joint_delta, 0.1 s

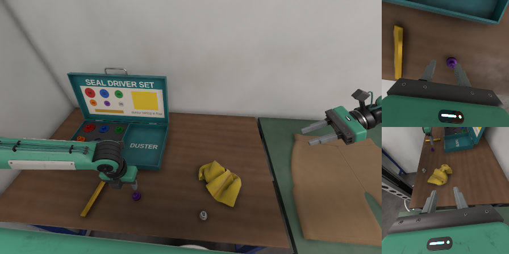R joints 75 77 -83 98 -39 73 -87, 516 -353 260, -8 82 -57, 100 9 0, 40. L joints 78 64 -111 133 63 -71 75, 372 270 68, 0 0 -100, 1 -100 0, 47. Torso joints 711. Base. Head 5 47. Camera 133 6 682, 68 6 -73, 9 -100 0

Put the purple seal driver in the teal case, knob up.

R500500500501500500500500 L467466495505462502549500 B500500500 E501500
